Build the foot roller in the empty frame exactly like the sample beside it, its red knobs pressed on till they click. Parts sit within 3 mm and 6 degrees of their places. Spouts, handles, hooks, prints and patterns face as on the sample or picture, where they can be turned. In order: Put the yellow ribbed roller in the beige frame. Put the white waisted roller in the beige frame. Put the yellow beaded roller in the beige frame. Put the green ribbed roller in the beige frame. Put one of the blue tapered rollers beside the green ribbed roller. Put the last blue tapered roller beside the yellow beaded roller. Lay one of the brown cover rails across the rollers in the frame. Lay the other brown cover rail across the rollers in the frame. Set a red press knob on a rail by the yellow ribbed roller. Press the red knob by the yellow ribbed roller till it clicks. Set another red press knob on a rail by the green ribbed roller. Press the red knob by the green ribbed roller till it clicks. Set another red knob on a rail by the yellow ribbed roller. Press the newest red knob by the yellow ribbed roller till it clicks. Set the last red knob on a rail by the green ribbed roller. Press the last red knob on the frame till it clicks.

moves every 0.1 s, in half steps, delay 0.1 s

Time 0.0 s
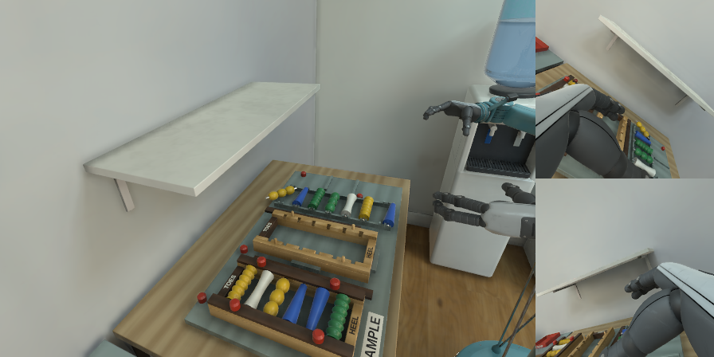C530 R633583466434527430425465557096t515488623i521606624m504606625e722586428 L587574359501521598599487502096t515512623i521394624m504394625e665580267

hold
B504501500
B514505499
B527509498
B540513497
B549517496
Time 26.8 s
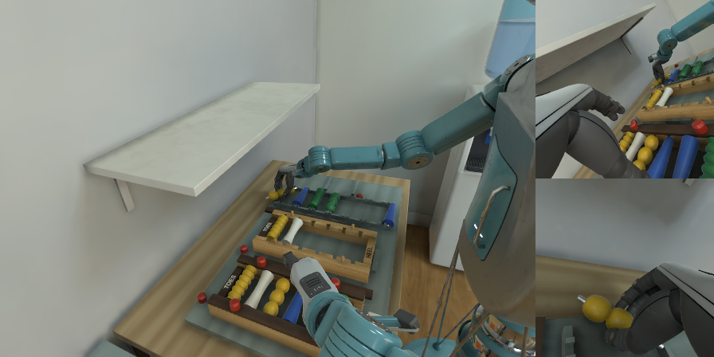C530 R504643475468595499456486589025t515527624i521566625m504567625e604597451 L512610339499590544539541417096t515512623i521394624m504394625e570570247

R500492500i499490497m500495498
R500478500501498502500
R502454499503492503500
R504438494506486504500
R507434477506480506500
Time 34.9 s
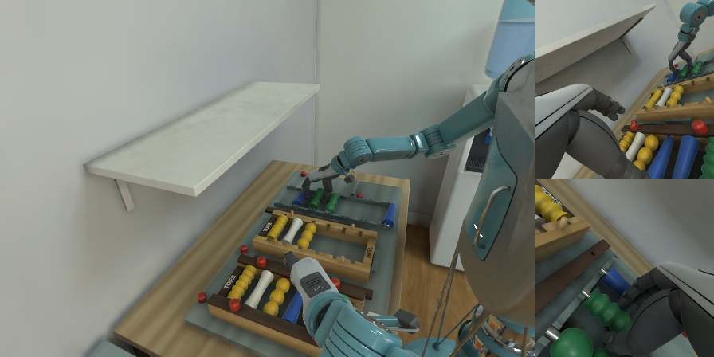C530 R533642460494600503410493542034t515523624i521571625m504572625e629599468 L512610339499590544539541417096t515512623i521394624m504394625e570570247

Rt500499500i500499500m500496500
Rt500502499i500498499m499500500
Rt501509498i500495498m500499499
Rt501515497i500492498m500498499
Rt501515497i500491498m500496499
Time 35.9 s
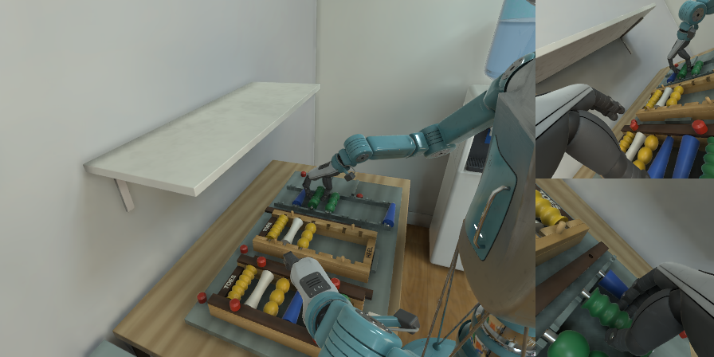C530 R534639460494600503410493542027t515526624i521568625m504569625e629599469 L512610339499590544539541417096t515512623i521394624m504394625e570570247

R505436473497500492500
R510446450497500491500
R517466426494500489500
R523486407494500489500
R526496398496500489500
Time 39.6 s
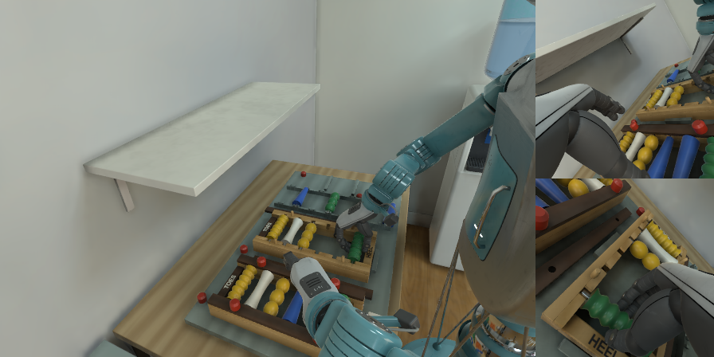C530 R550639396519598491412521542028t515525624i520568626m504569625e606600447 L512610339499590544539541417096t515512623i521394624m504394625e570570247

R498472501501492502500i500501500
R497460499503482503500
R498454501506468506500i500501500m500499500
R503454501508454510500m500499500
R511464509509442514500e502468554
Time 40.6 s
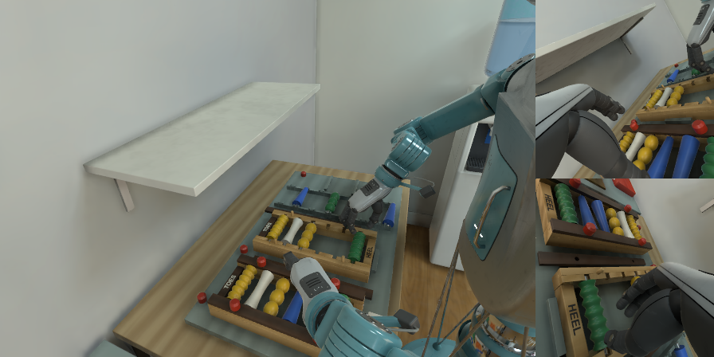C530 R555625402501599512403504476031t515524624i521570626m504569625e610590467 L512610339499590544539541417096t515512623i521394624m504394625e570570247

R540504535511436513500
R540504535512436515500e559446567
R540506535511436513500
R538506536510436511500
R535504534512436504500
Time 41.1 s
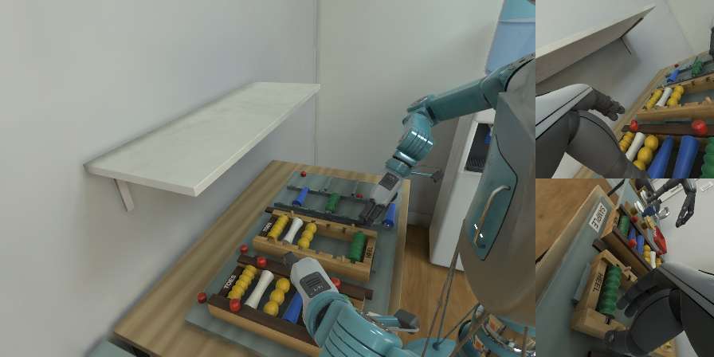C530 R565626411479596517433499426031t515524624i521570626m504569625e625578485 L512610339499590544539541417096t515512623i521394624m504394625e570570247

R533504533513438495500
R529504530514438487500
R527502529516438480500
R525502530518440477500
R524504528519440475500
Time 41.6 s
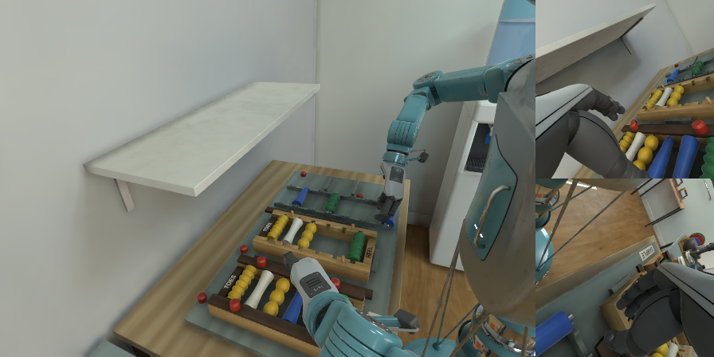C530 R573627419475596514484511402031t515524624i521570626m504569625e628562492 L512610339499590544539541417096t515512623i521394624m504394625e570570247

R526504527519438475500
R526502527519438475500
R526502527519438475500
R526504525519440476500
R527504524519440476500
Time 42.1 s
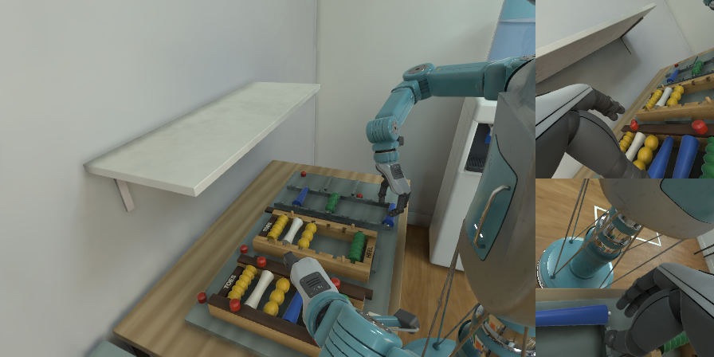C530 R581628427487597520542523412031t515524624i521570626m504569625e617556489 L512610339499590544539541417096t515512623i521394624m504394625e570570247

R527504524519440476500e446490472
R525510523518446479500
R519520519515456482500
R513526513511470488500
R507526508506484494500
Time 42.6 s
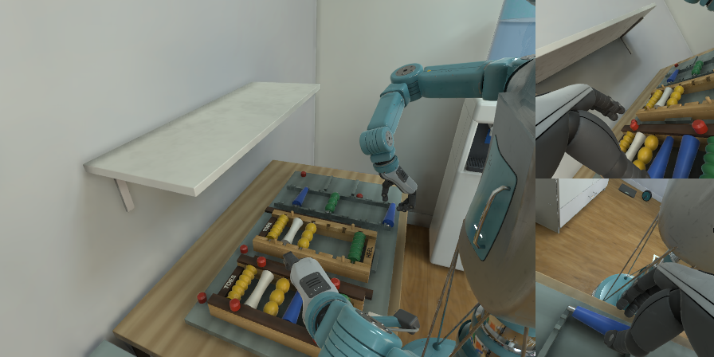C530 R588631433494595530583522448031t515524624i521570626m504569625e605556483 L512610339499590544539541417096t515512623i521394624m504394625e570570247

R503520503
hold
hold
hold
R498504501
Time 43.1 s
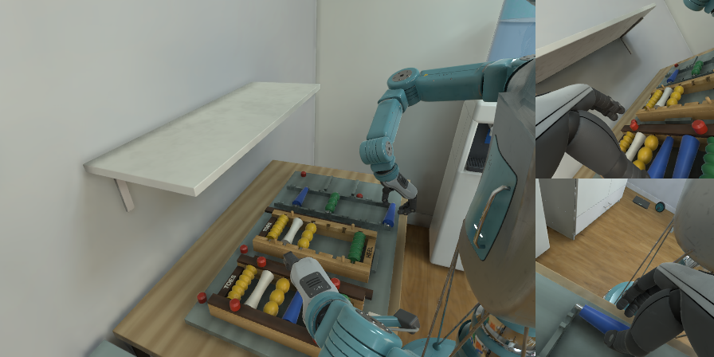C530 R589635435494594532587521455031t515524624i521570626m504569625e603558481 L512610339499590544539541417096t515512623i521394624m504394625e570570247

R498508501
R498516501
R498522501
R498526501
R498524501
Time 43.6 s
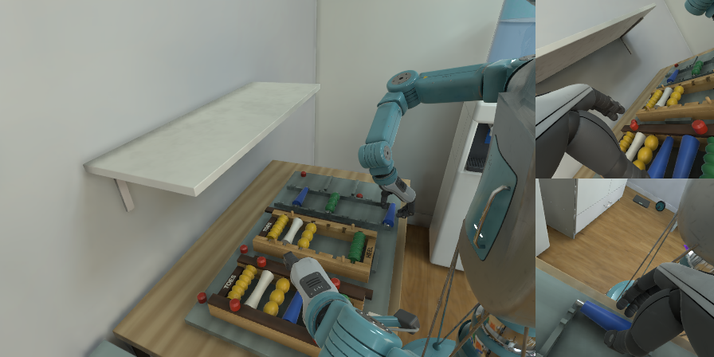C530 R588638435494594532587521455031t515524624i521570626m504569625e603560480 L512610339499590544539541417096t515512623i521394624m504394625e570570247

R498518501
R498512501t500502500i501496500m500498500
Rt500505500i501494500m500496500
Ri500494500m500496500
Rt500504500i500494500m500496500
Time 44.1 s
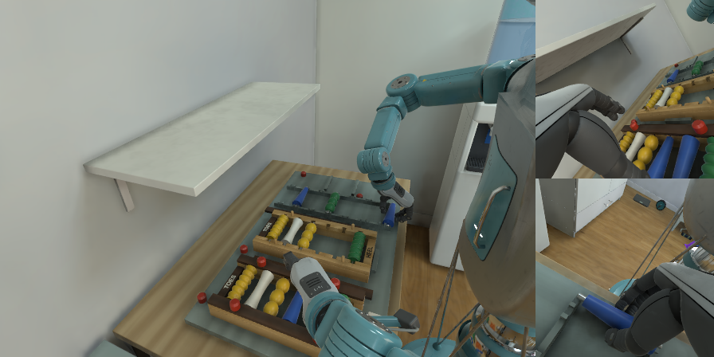C530 R588642435494594532587521455025t515527624i521566626m504567625e603562479 L512610339499590544539541417096t515512623i521394624m504394625e570570247

Rt500501500i500494500m500495500
Ri500498499m501500500
Rt501507498i500496498m500500499
Rt502514497i499494498m500499499
R500498500t502516495i499491497m500496498
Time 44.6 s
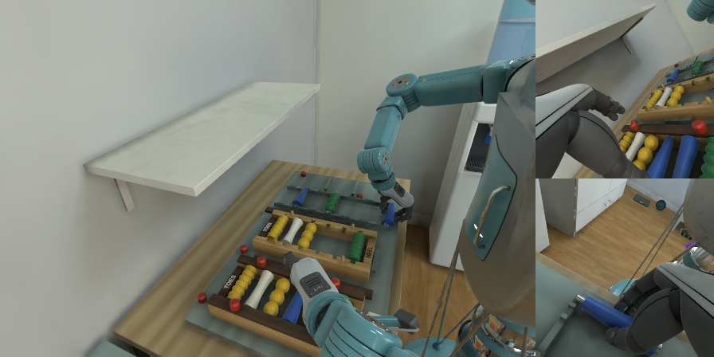C530 R588642435494594532587521455021t515528624i521563625m504565625e603562480 L512610339499590544539541417096t515512623i521394624m504394625e570570247

R500492500t501514496
R500480500i500489496m500495498
R497460499498504501500i500489497m500495499
R495444498497508503500
R487446492494522508500e515466520
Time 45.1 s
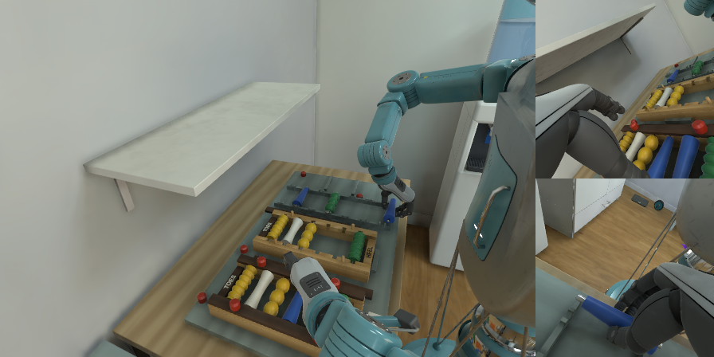C530 R587636435494595532586521453019t515529624i522562625m504565625e603560481 L512610339499590544539541417096t515512623i521394624m504394625e570570247

R480458486490536514500
R473474482485548518500
R469488479482556521500
R467496478481560524500
R466498476481562525500
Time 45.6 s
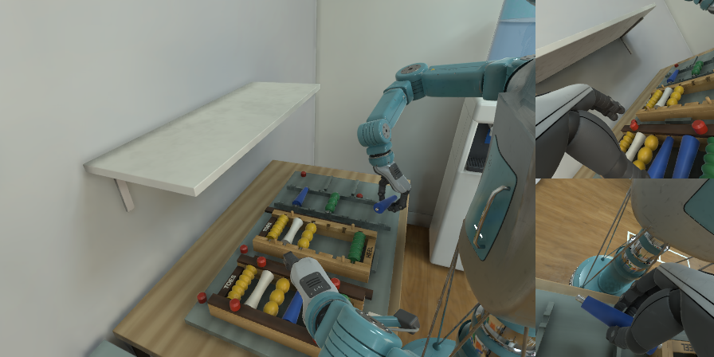C530 R581628430491597523557525421019t515529624i522562626m504564625e611555487 L512610339499590544539541417096t515512623i521394624m504394625e570570247

R466498476481562525500
R466496476481560524500e541506515
R466496476481560524500
R468496475481560525500
R468498475483560525500
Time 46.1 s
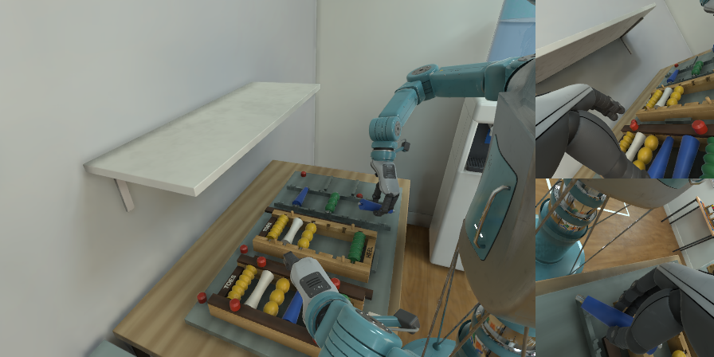C530 R571627423480597516500516401019t515529624i522562626m504564625e622558491 L512610339499590544539541417096t515512623i521394624m504394625e570570247

R468498475482560523500
R468496473480562515500
R466496474479562507500t502514496
R464496474480562498500
R462496477480562490500
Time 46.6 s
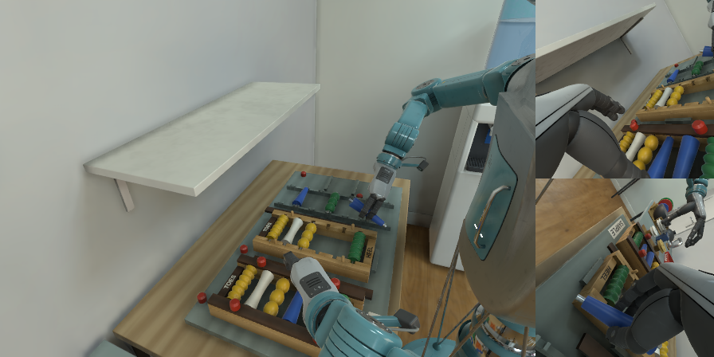C530 R562626416475596513446497416019t515529624i522562626m504564625e628568490 L512610339499590544539541417096t515512623i521394624m504394625e570570247

R462496477476564487500
R463496479476564487500
R465496478476562485500
R465496478478562484500e465536459
R465498478478562484500e462534458
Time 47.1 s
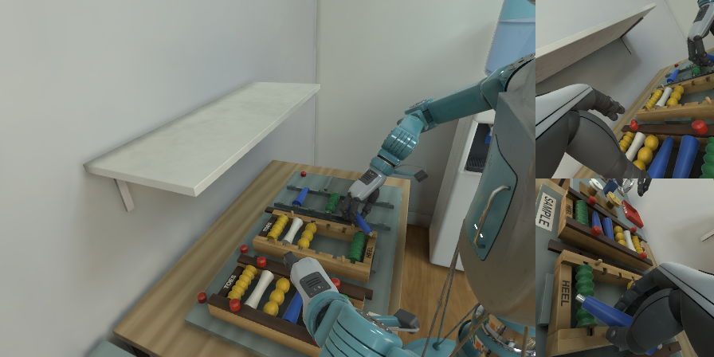C530 R553625410493600501408494461019t515529624i522562626m504564625e621581481 L512610339499590544539541417096t515512623i521394624m504394625e570570247

R465496478476562487500e465534455
R465496478476562485500
R466496480478562484500
R468504481478558486500
R471510483481552488500
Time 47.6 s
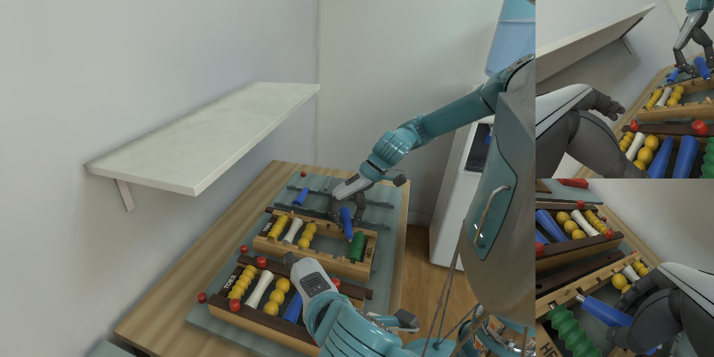C530 R544625404502598481402505517019t515529624i522562626m504564625e612590468 L512610339499590544539541417096t515512623i521394624m504394625e570570247

R480526486486540490500
R489540491492526494500
R494542496496512499500
R497532499
R500518500
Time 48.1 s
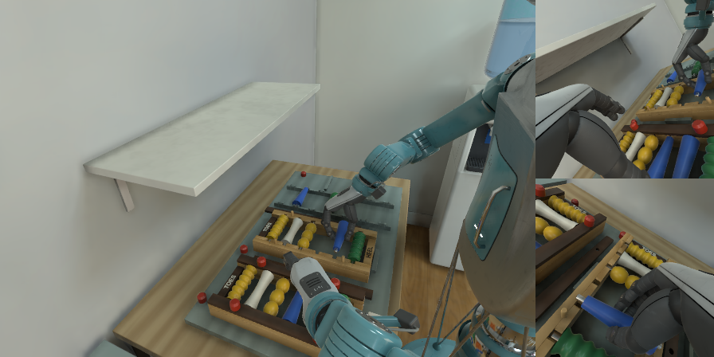C530 R540633401501596471410514542019t515529624i522562626m504564625e610597459 L512610339499590544539541417096t515512623i521394624m504394625e570570247

hold
hold
hold
R500502500502500499500
R498504501502502499500e494494502
R498508501502502499500
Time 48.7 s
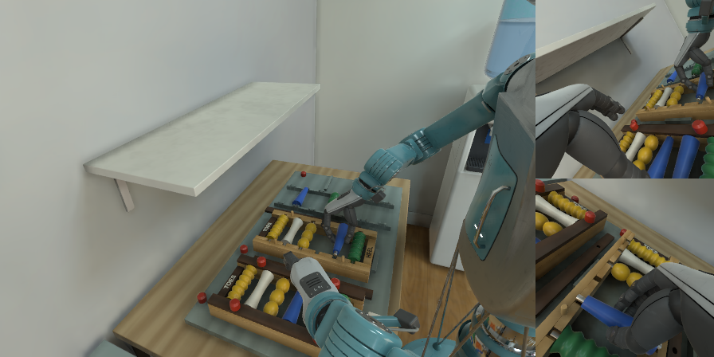C530 R540635401501596472410514542019t515529624i522562626m504564625e611598458 L512610339499590544539541417096t515512623i521394624m504394625e570570247

R499512503502502499500
R500516500502502499500
R500516500502502499500
R500512500
R500508500
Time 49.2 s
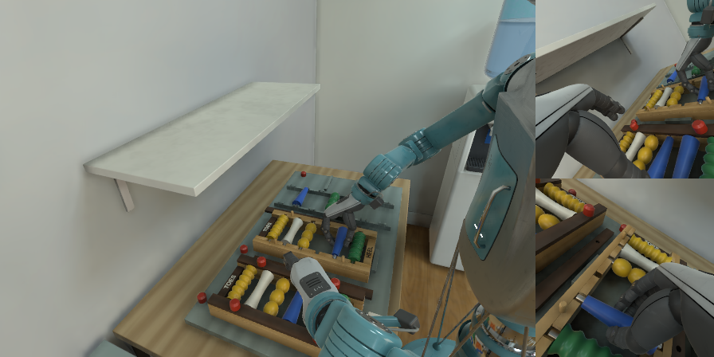C530 R540638401501596473411513544019t515529624i522562626m504564625e611598458 L512610339499590544539541417096t515512623i521394624m504394625e570570247

R500504500
hold
hold
Rt501507499i499495499m500497499
Rt500501500i500499500m500499500
Rt500499500i500501500m500501500
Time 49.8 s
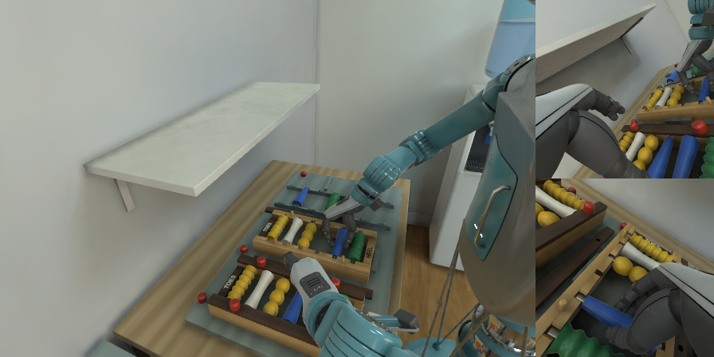C530 R540639401501596473411513544020t515528624i521563626m504564625e611598457 L512610339499590544539541417096t515512623i521394624m504394625e570570247

Rt500499500i500502500m500502500
Rt500499500i500502500m500503500
Rt500498500i500503500m500503500
hold
Rt500499500i500504500
Ri500502500
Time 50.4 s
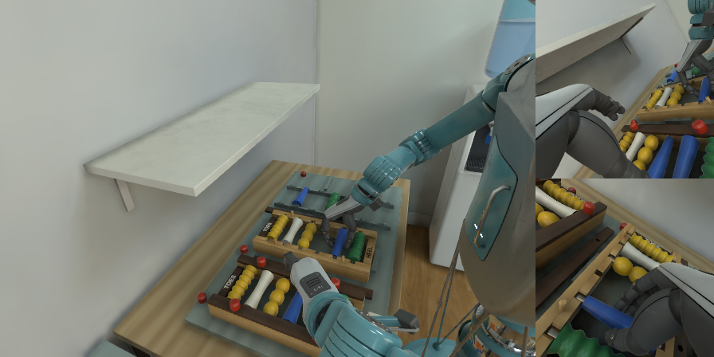C530 R540639401501596473411513544026t515526624i522566626m504568625e611598457 L512610339499590544539541417096t515512623i521394624m504394625e570570247

hold
R500496500
R500488500
R499470503503500501500
R498450505505500502500
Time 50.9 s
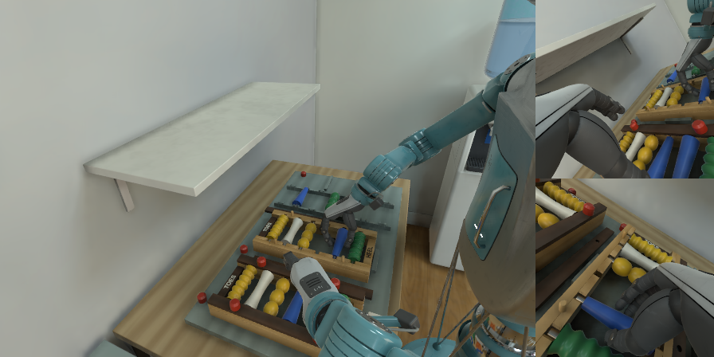C530 R540638401501596473411513544029t515525624i522568626m504569625e611598458 L512610339499590544539541417096t515512623i521394624m504394625e570570247

R495442516509500508500t501499500i500501500m500501500
R489448536513500513500
R485464560515500514500
R480482583518500515500t500499500e517474549
R476494597520500516500e527474554
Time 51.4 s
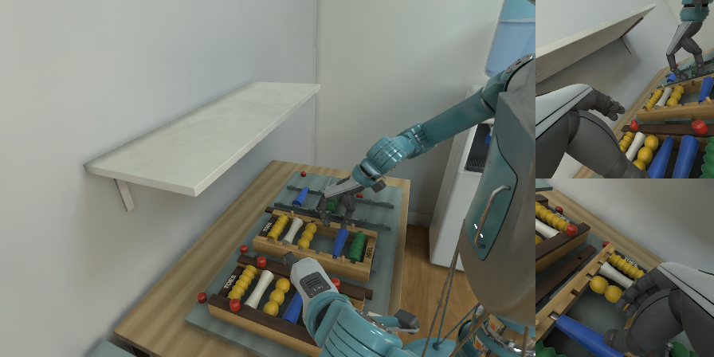C530 R537625409493598482410502545030t515524624i522569626m504569625e609593462 L512610339499590544539541417096t515512623i521394624m504394625e570570247

R475500600520500516500e534476550
R475500600518502517500e536480545
R475500600518502517500e537480540
R476502601518500517500e536482536
R476502601518500517500e536482532
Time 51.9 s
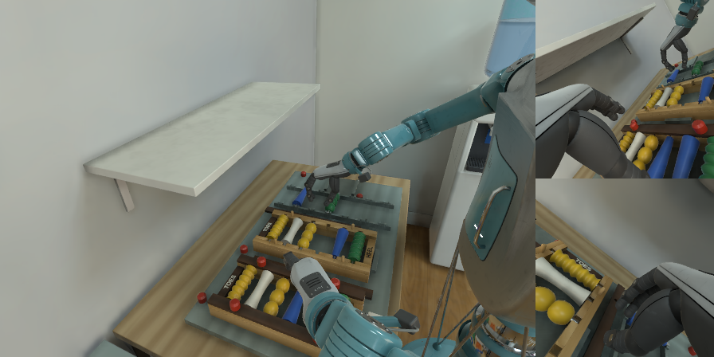C530 R530625436479598500412481544031t515524624i522569626m504570625e618587475 L512610339499590544539541417096t515512623i521394624m504394625e570570247

R476504597518500517500e532486525
R476508591518500517500e527490518
R481522574515500512500
R488538551510502509500
R495542527
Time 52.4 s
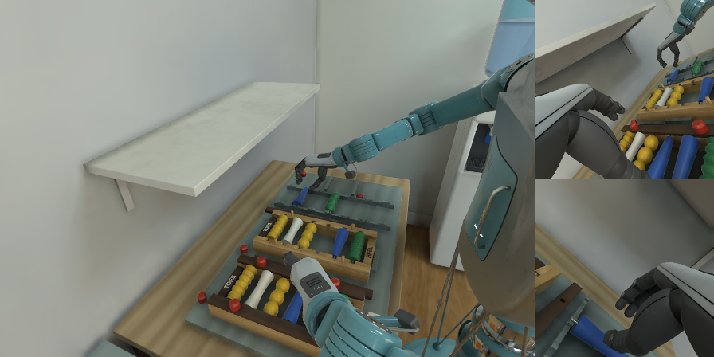C530 R524627461465593515416462539031t515524624i522569626m504570625e625584481 L512610339499590544539541417096t515512623i521394624m504394625e570570247

R497536510
R498524501
hold
R502502499
hold
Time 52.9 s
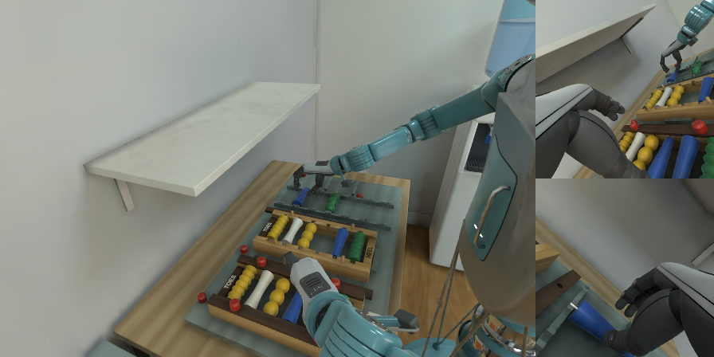C530 R523634465463591517417460539031t515524624i522569626m504570625e626587479 L512610339499590544539541417096t515512623i521394624m504394625e570570247

hold
R498504501
R498510501
R496516501
R496522501
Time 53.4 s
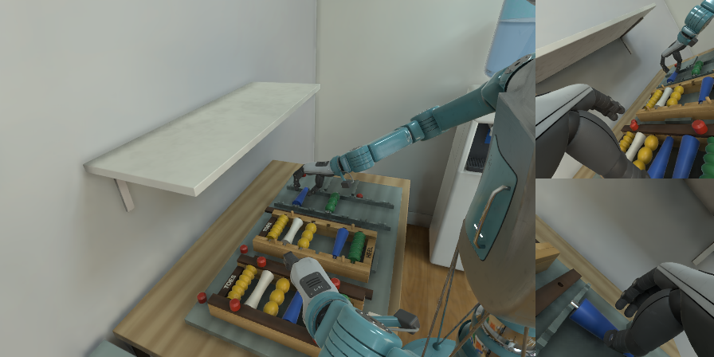C530 R523635465463591517417460539031t515524624i522569626m504570625e626588478 L512610339499590544539541417096t515512623i521394624m504394625e570570247

R496524501
R497524503502498499500
R497518503
R496512501500500500500
hold
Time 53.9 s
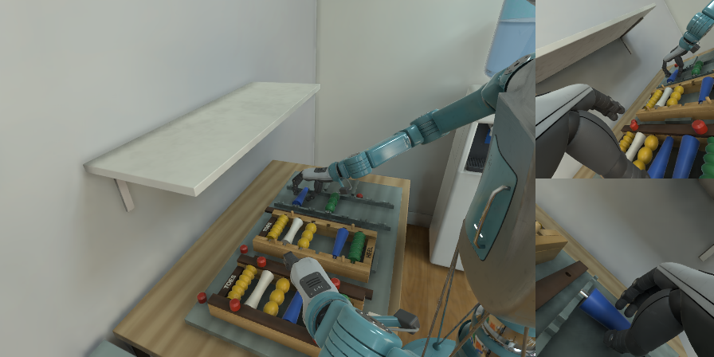C530 R522641466464592517417460538031t515524624i522569626m504570625e626590476 L512610339499590544539541417096t515512623i521394624m504394625e570570247

R500502500
hold
Rt500506500i499493500m500495500
hold
Ri500492499m500494500
Rt500500499i500497499m500494500
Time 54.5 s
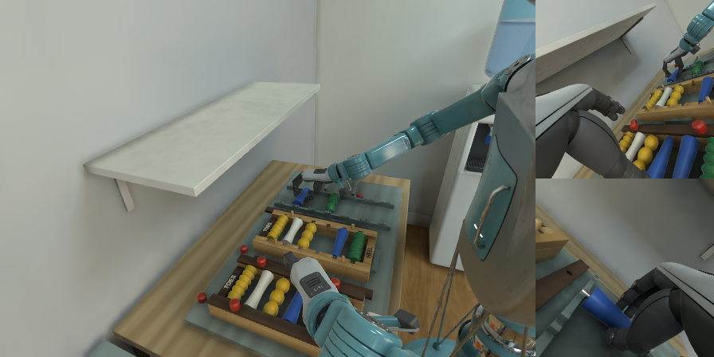C530 R522642466463591517417460538025t515526625i521566626m504567626e626590476 L512610339499590544539541417096t515512623i521394624m504394625e570570247

Rm500494500
Rt500505499i500495499m500499499
Rt501511498i500492498m501499498
Rt501516497i500489497m501497498
R500494500t501516496i499489496m500495498
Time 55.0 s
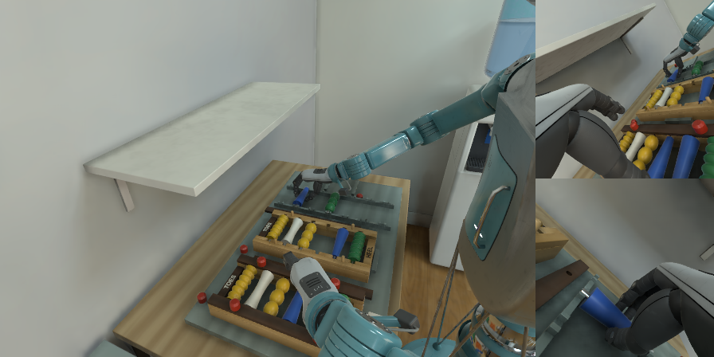C530 R522642466463591517417460538021t515527624i521563626m504563625e625590476 L512610339499590544539541417096t515512623i521394624m504394625e570570247

R499486498i499488496m500495498e497488510
R499466498
R501442496499500496500
R504432480498500494500
R505440454497500492500
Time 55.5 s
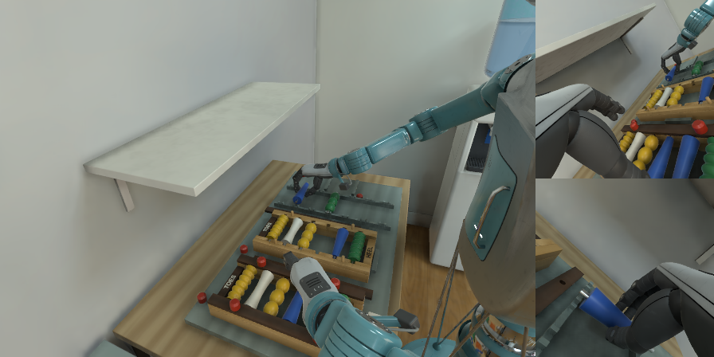C530 R522635465464592517416461538019t515528624i521563626m504563625e625587479 L512610339499590544539541417096t515512623i521394624m504394625e570570247

R508460425495500491500
R511478403495500491500e464510474
R515492391497500491500e457518462
R516494387497500491500e454522452
R514496385497500491500e452524447
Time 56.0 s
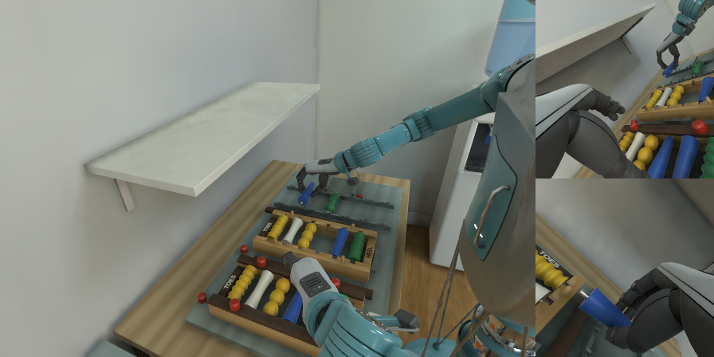C530 R525626445471595514414468540019t515528624i521563626m504563625e617587475 L512610339499590544539541417096t515512623i521394624m504394625e570570247

R514496387497500491500e452524440
R515498389495500491500e455522435
R516500393495500491500
R511514409497498492500
R508532436
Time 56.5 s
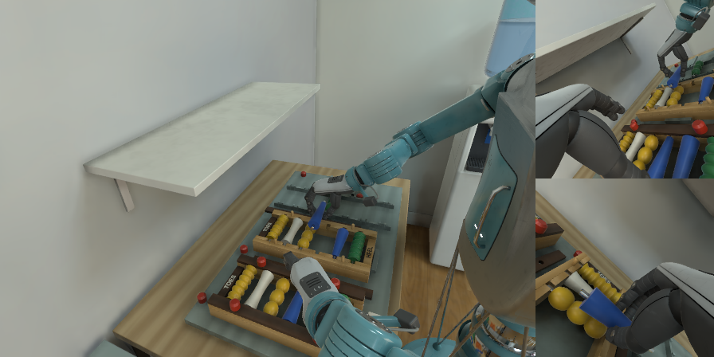C530 R529625415479597510412477541019t515528624i521563626m504563625e605593458 L512610339499590544539541417096t515512623i521394624m504394625e570570247

R505542465499500498500
R504538486
R501526496
R500512500
hold
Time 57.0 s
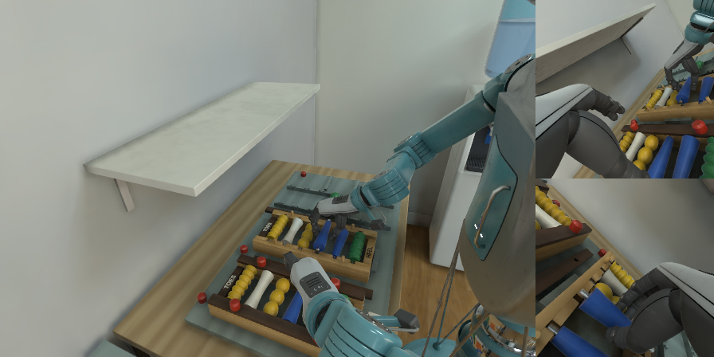C530 R530633405481598509411479540019t515528624i521563626m504563625e604598450 L512610339499590544539541417096t515512623i521394624m504394625e570570247

hold
hold
R498502501498500501500
R498504501
R499508503498502501500
R499512503
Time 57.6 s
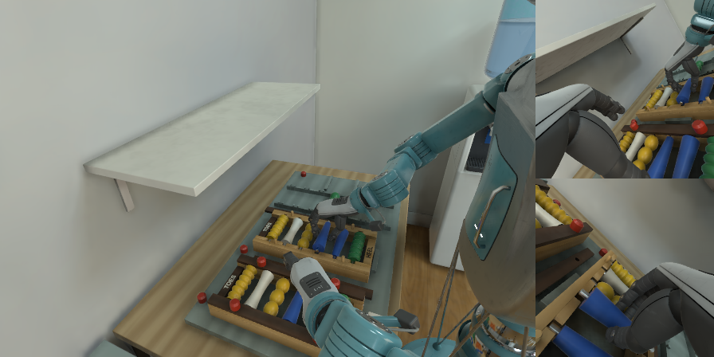C530 R530634405481598509411479541019t515528624i521563626m504563625e605598450 L512610339499590544539541417096t515512623i521394624m504394625e570570247

R498516501498502501500e501500502
R500516500
R500510500
R500508500
hold
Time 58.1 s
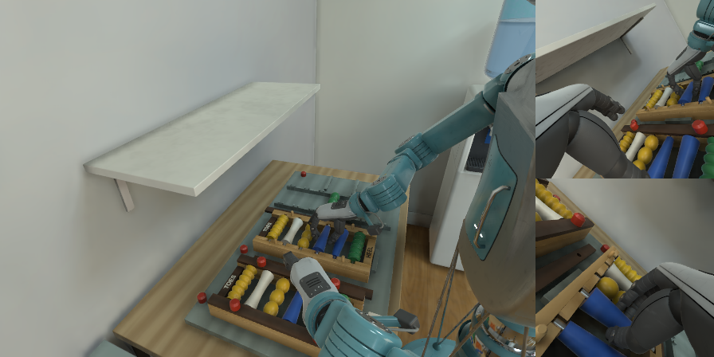C530 R530638406481598508412479542019t515528624i521563626m504563625e605598450 L512610339499590544539541417096t515512623i521394624m504394625e570570247

hold
hold
Rt503515496m500496499 Lm500501500
Li498500500m500515500
Li496500500m500547485
Li495500500m501555465
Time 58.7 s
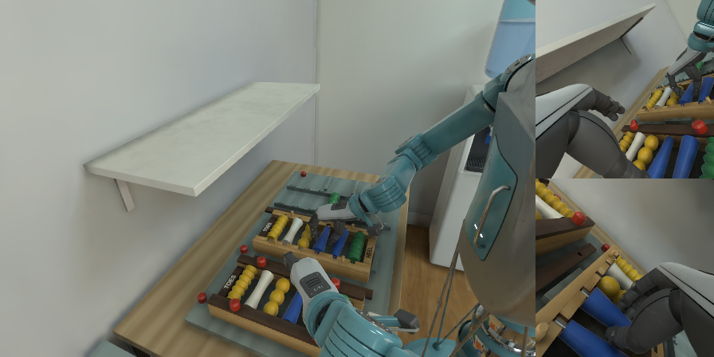C530 R530638406481598508412479542020t516528624i521563626m504563625e606599450 L512610339499590544539541417096t515512623i521394624m504398625e570570247

Lm502540454
Li498500500m502517465
hold
hold
Lm500500498
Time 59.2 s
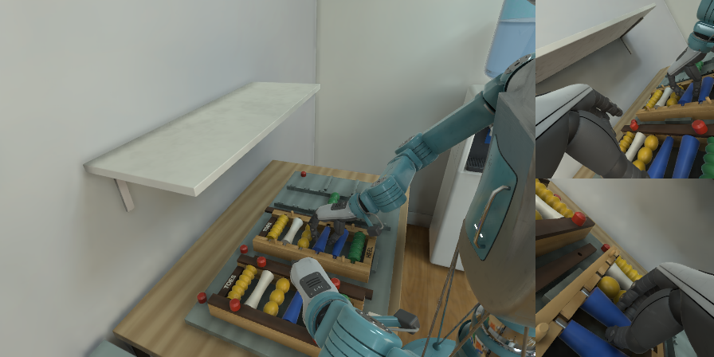C530 R530638406481598508412479542020t516528625i521563626m504563625e606599450 L512610339499590544539541417072t515512623i516395624m506456576e570570247

Rt501508498i500494498m500498499 L496502508500498500500t500495501i500505501m500500499
Rt501500500i500499500m500499500 L488504519498492501500t500489501i500511501
R502494499t500499500i500501500m500501500 L473510539497486503500t500488501i500508501e468508517
R502486499t500499500i500502500m500502500 L458514563497478503500t500494500i500506500e463546540
R504468501500498500500t500499500i500502500m500503500 L448518581498472505500t500498500i500502500e466586567
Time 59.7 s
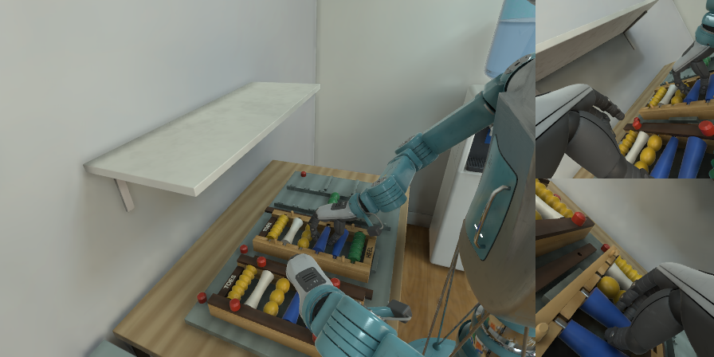C530 R530638406481598508412479542022t516527625i522564626m504563626e605599450 L510611342497590543542540418059t515504624i516403625m506456574e566570249

R508446504499494503500t500498500i500502500 L442518590498470507500t500496501i500507501m500500499e473610594
R518438521498490505500m500502500 L441520592496468508500t500497500i500502500m499500500
R530442545496486508500t500500499i500502500m500502500 L439520593496466508500t500495500i500505500m500500499
R544456565496482508500t500501500 L438520595496466508500t500491500i500508500m500500497
R556468582495480510500e585464606 L439520595496466506500t500501500i500499500m500500501
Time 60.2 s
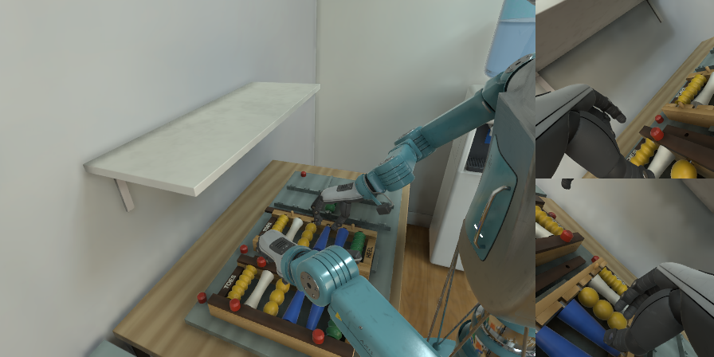C530 R533625410477597505410476536027t516525625i522567626m504567626e608595459 L494617366480591537561541432048t515497625i516410625m506456574e559595274

R561476591495480510500e605450610 L439522593496466506500
R562478595495480510500e617438601 L441522592496466506500m500500502
R562478595496480508500e625426588 L443524592496468506500
R564480594496480508500e630412572 L444528589496468506500e485490622
R562478595495480510500e633398554 L454536575496474506500e475474589
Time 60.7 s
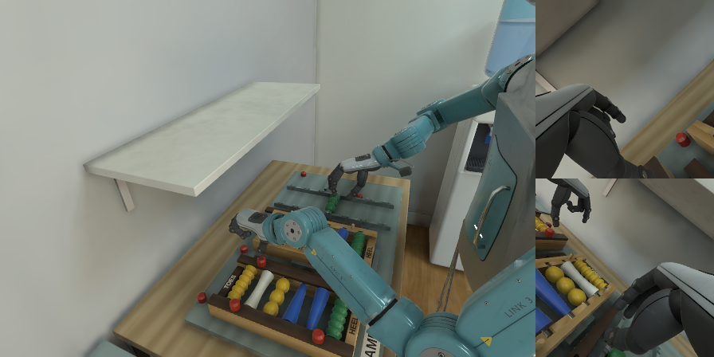C530 R549618433468595496407469520027t516526625i522568626m504568626e636581485 L477622391467591526576542451049t516497625i516409626m506456574e556606311

R562480593495480510500e626390535 L467550552498480505500e480476560
R561480591496480508500 L480554528499488503500
R558480588496480508500 L493546511
R549482574496484508500 L501530502
R535486552496488506500 L501516497
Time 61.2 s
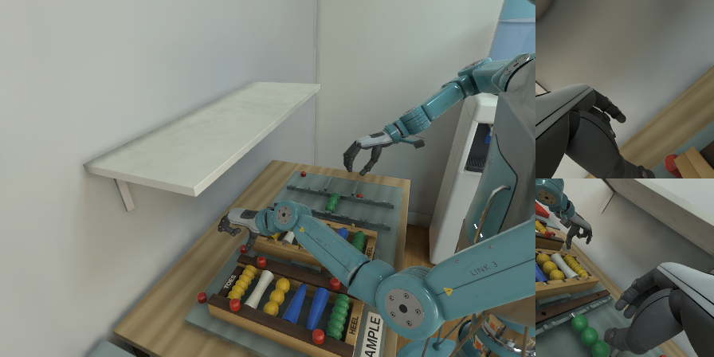C530 R564613455462592487407463506027t516526625i522568626m504568626e667554493 L469631403460590518581544462050t516497625i516409625m506456574e552602327

R519494530
hold
R501500502
hold
hold
L500504500
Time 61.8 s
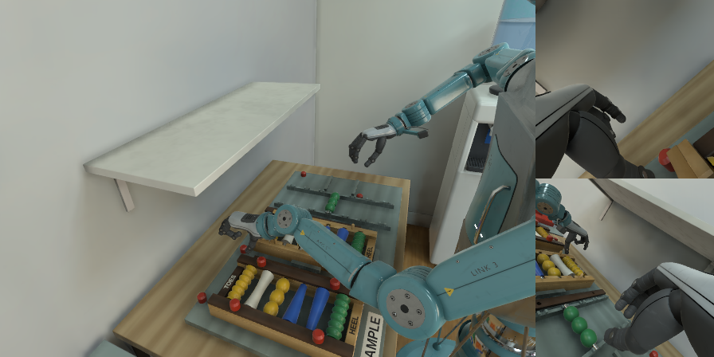C530 R570610464460590482409460500027t516526625i522568626m504568626e673546492 L469634403460590518582544462050t516497625i516409625m506456574e553602327

L500510500
L500516500
L502520499
L506520498
L509514497
